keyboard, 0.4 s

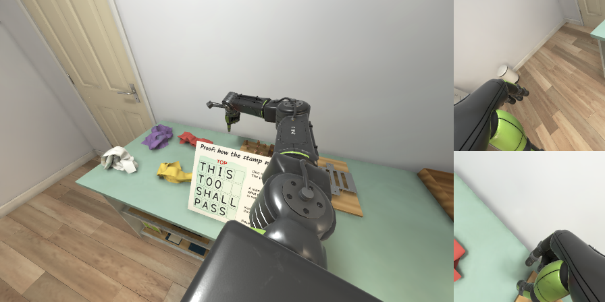R 16 458 749, 0 100 0, 11 0 99, 13, tips 15 27 124, 15 66 125, 6 43 74, -10 40 66, -21 39 60. L -569 242 -70, 0 100 0, 87 0 -50, 96, tips 15 12 123, 21 -106 124, 4 -106 125, -13 -107 122, -28 -104 102. Base. Head -60 40. Camera 616, 0 65 76, 100 0 0

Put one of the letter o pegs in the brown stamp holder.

R> d78 f20 w22 q7
